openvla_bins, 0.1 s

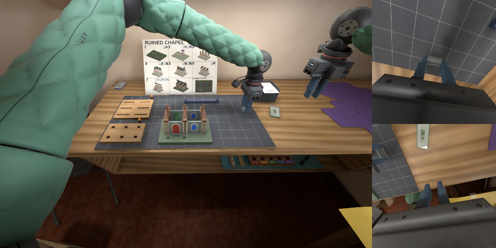R 456 -109 556, 1 76 65, 100 0 -1, 19. L 281 -78 726, 0 76 65, -7 -65 76, 33. Camera 462, -1 -76 -65

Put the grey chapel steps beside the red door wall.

128 128 127 128 128 128 43 125 117 116 130 132 131 0
